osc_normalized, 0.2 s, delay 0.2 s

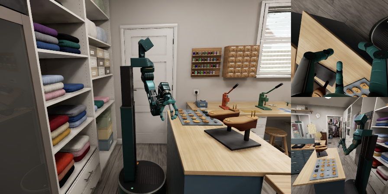R 260 -450 1075, 17 -29 -94, -5 95 -30, 63, tips 0 -27 153, 55 32 152, -24 14 152. Base. Camera 140 -1435 1433, -6 98 -21, 100 5 -2

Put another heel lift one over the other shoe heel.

[0.000, 0.000, 0.000, 0.000, 0.000, 0.000, 0.08, 0.000, 0.000, 0.000, 0.000, 0.000, 0.000, -0.047, 0.031, 0.005, 0.000, 0.000, 0.000]
